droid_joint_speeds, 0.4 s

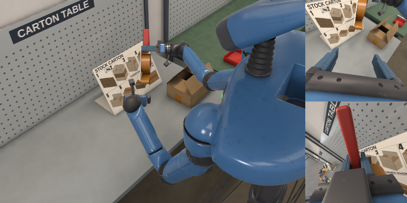R joints 33 42 54 87 -63 -48, 766 -431 338, 87 49 0, 39 -71 -58, 26. L joints -21 21 109 32 -83 150, 569 -100 308, 40 -72 -57, -88 -48 0, 93. Torso joints 763. Base. Camera -143 803 1348, 42 -60 -68, -83 -55 -2

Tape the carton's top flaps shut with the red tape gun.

[0.00, -0.03, 0.06, -0.02, 0.00, 0.03, 1.00, 0.01, -0.01, 0.03, 0.01, -0.01, 0.00, 0.00, 0.000, 0.085, -0.054, -0.295]
